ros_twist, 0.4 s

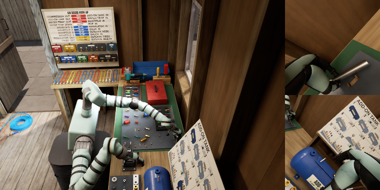R 387 -399 359, 0 0 -100, 100 0 0, 81, tips 13 -10 103, 18 89 104, 3 90 105. L 738 64 22, 0 4 -100, -100 1 0, 1, tips 12 -28 104, 17 -47 105, 6 -37 58. Base. Camera 420 -1111 1359, 3 80 -60, 100 -6 -2

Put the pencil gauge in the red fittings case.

right_twist: {linear: {x: 0.000, y: 0.000, z: 0.000}, angular: {x: 0.00, y: 0.00, z: 0.00}}
right_gripper: {position: 0.081}
right_thumb: {thumb_x: 0.000, thumb_y: 0.000, thumb_z: 0.000}
right_index: {index_x: 0.000, index_y: 0.000, index_z: 0.000}
right_middle: {middle_x: 0.000, middle_y: 0.000, middle_z: 0.000}
left_twist: {linear: {x: -0.042, y: 0.040, z: 0.119}, angular: {x: 0.00, y: 0.00, z: 0.15}}
left_gripper: {position: 0.000}
left_thumb: {thumb_x: 0.000, thumb_y: 0.000, thumb_z: 0.000}
left_index: {index_x: 0.000, index_y: 0.000, index_z: 0.000}
left_middle: {middle_x: 0.000, middle_y: 0.000, middle_z: -0.004}
cmd_vel: {linear: {x: 0.000, y: 0.000}, angular: {z: 0.000}}
